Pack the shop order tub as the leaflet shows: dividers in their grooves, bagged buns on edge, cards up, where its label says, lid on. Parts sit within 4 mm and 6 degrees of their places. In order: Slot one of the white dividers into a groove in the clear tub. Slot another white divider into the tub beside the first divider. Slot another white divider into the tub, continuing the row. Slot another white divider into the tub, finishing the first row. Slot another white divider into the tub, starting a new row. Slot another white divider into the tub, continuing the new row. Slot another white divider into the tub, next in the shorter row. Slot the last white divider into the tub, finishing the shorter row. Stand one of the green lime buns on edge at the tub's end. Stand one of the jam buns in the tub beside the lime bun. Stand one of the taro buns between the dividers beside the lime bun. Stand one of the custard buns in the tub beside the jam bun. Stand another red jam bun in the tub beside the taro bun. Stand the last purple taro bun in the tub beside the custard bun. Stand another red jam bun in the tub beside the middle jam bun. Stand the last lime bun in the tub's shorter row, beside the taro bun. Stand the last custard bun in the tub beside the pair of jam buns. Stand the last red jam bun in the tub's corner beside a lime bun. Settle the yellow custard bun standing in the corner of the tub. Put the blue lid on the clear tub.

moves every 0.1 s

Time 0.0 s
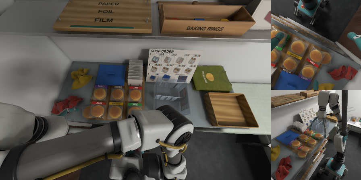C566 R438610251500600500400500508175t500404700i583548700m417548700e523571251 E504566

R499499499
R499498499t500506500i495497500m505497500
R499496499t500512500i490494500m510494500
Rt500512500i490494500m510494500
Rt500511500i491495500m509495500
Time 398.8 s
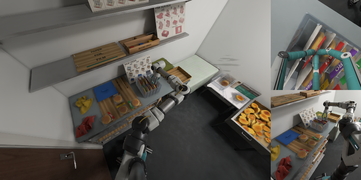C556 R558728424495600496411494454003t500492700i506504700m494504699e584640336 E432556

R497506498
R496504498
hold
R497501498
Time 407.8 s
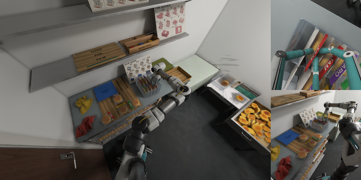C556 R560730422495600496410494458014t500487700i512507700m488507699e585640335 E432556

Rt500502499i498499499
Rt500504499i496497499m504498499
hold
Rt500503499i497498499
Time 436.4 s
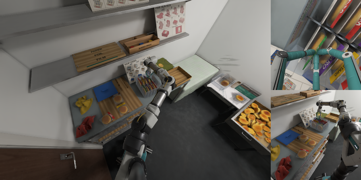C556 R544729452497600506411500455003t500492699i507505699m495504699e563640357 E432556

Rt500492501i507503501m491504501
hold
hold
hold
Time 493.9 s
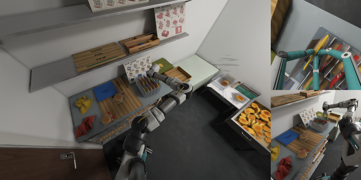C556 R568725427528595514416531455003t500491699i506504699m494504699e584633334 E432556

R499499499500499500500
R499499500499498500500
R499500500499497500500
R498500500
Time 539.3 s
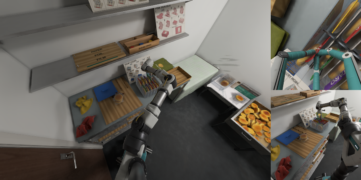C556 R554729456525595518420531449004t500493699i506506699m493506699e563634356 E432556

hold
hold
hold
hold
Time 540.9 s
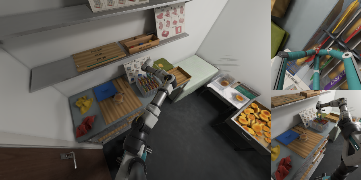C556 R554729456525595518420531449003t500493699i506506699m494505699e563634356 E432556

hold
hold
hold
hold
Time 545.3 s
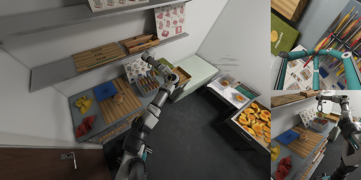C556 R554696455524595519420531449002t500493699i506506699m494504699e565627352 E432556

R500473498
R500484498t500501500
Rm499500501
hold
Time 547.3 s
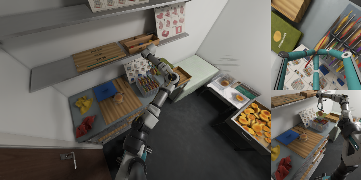C556 R554689455525595519420531449003t500493700i507505699m494505699e564626352 E432556

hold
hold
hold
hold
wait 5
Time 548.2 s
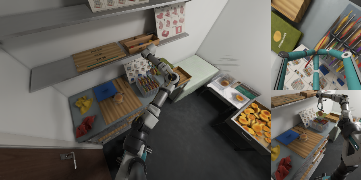C556 R554689455525595519420531449003t500493700i507505699m494505699e564626352 E432556

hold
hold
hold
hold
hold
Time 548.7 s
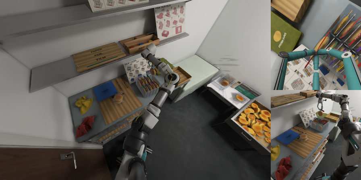C556 R554689455525595519420531449003t500493700i507505699m494505699e564626352 E432556

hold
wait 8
R500499497501501500500
R501501496501502500500
R502501494501503500500
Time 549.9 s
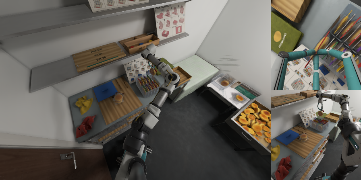C556 R554690455525595519419531450003t500493700i507505699m494505699e564626352 E432556

R502502494
R502502494501503500500
R502503494
R501507495500502501500
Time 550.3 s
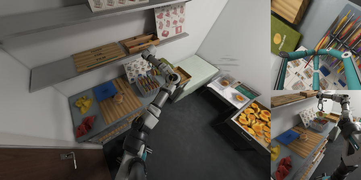C556 R555691453525595519418532453003t500493700i507505699m494505699e566625350 E432556

R500512497
R500517499
R499519500
R499518500
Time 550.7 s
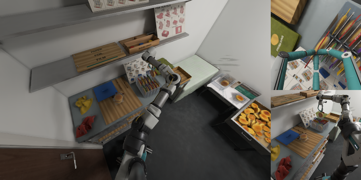C556 R555696453525595518417531453003t500493700i507505699m494505699e566627350 E432556

R498515501
R499510500
hold
hold
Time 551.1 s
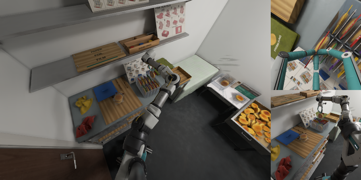C556 R554701454525595518417531453003t500493700i507505699m494505699e566628351 E432556

hold
hold
hold
hold
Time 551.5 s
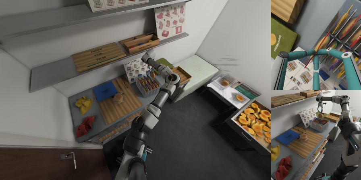C556 R554701454525595518417531453003t500493700i507505699m494505699e566628351 E432556

hold
hold
hold
hold
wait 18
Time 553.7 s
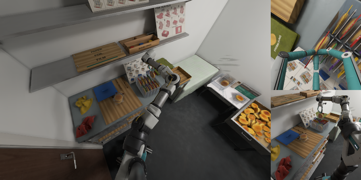C556 R554701454525595518417531453003t500493700i507505699m494505699e566628351 E432556

R498506500
R497514502
R497522504
R497526504
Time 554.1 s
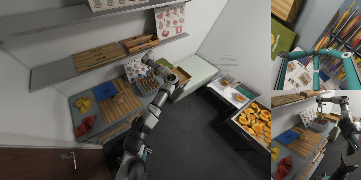C556 R554706455525595518417531453003t500493700i507505699m494505699e565629352 E432556

R497528503
R498528503501500500500
R498527502
R498526502
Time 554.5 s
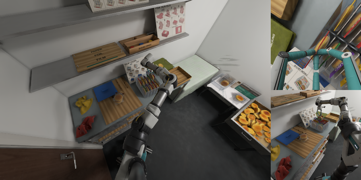C556 R553716457525595519417531453003t500493700i507505699m494505699e564632354 E432556

R499524502
R500523501
R500521501
R500519500
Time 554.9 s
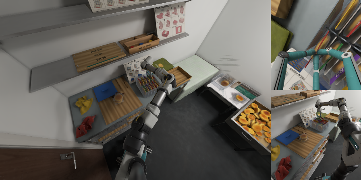C556 R553725458525595519417531454003t500493700i507505699m494505699e562634356 E432556

R500514500
R500509499
R499505498
R498504497
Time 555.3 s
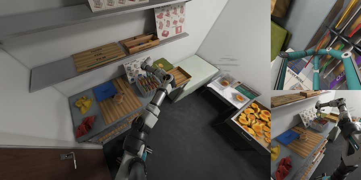C556 R553728458525595519417531454003t500493700i507505699m494505699e561635357 E432556

hold
R499501497
R499500498
hold
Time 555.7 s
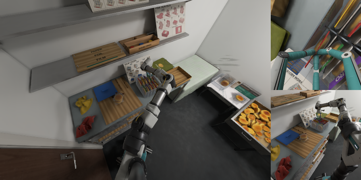C556 R552730458525595519417531454003t500493700i507505699m494505699e561635357 E432556

hold
hold
R500498498
hold
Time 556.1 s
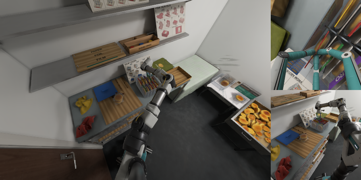C556 R552730458525595519417531454003t500493700i507505699m494505699e561635357 E432556

hold
R500498499501502500500
R499498499501505501500
R499498499501506501500
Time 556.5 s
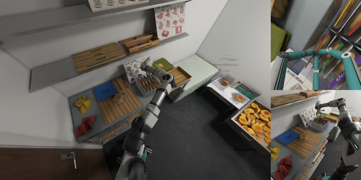C556 R552730458525595519415531456003t500493700i507505699m494505699e561635357 E432556

R499499499501506501500
hold
hold
hold
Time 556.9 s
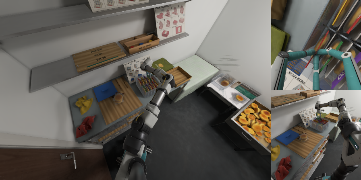C556 R552730458525595518414531460003t500493700i507505699m494505699e561636358 E432556

hold
hold
Rt500499499i502500500m498500500
Rt500495500i505502501m495502501
R500498498t500492500i507503500m493503501
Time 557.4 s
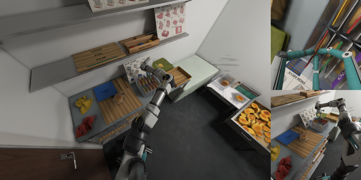C556 R552730458525595518414531460009t500489699i510506700m491506699e561636358 E432556

Rt500493500i506503500
Rt500496500
hold
hold
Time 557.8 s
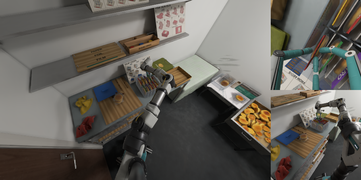C556 R552730458525595518414531460019t500484699i514508699m486508700e561636358 E432556

hold
R500497498
R500494498
R499490497
R498485497
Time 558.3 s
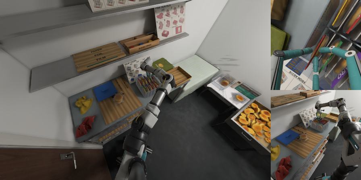C556 R552728458525595518414531460019t500484699i514508699m486508700e561635357 E432556

R498482497
R498480497
R499485497
hold
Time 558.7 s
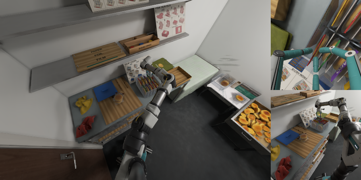C556 R552723457525595518414531460019t500484699i514508699m486508700e562634356 E432556

R499496498
hold
hold
R500506500500498500500
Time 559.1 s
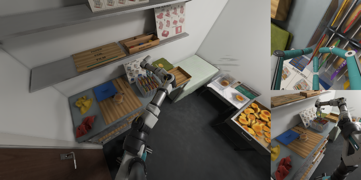C556 R551722457525595518414531460019t500484699i514508699m486508700e562634356 E432556

R500515502500496499500
R501521503
R501522502
R502515500e494513507
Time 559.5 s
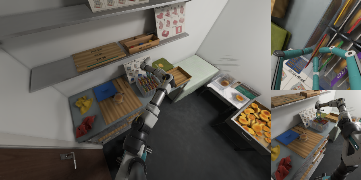C556 R552729458525595519415531457019t500484699i514508699m486508700e561635358 E432556

R501507499
hold
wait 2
Rt500505500i496498500m505497500
hold
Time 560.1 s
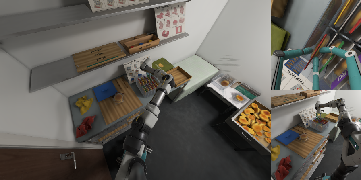C556 R552730459525595519415531457018t500485699i514508699m487507700e561637358 E432556

Rt500505500i496498500m505497500
Rt500504500i496498500
Rt500503499i497498499m504497498
Rt500503499i497498499m505497498
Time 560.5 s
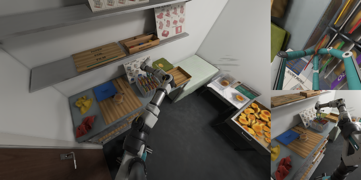C556 R552730459525595519415531457006t500491699i509505699m492505700e561637358 E432556

Ri497498499
hold
hold
hold
R500496498
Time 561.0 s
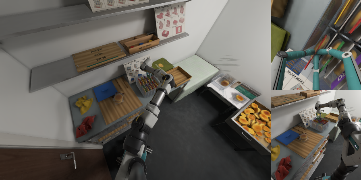C556 R552730459525595519415531457003t500491699i507504699m495504699e561637358 E432556

R500493498
R500489498
R500486498
R500487498
